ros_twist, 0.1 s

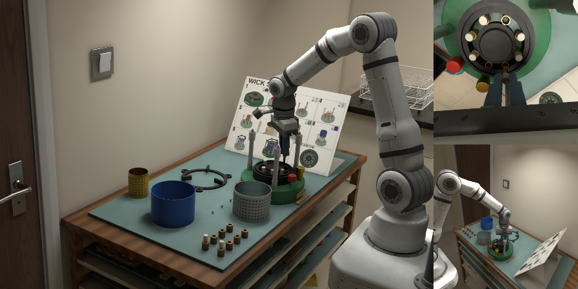R 491 -178 145, -8 -10 -99, 78 -63 0, 11. Base. Camera -226 1359 815, 50 -79 -36, -83 -55 5

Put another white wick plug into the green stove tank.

twist: {linear: {x: 0.005, y: -0.005, z: -0.020}, angular: {x: 0.00, y: 0.00, z: 0.00}}
gripper: {position: 0.007}
cmd_vel: {linear: {x: 0.000, y: 0.000}, angular: {z: 0.00}}
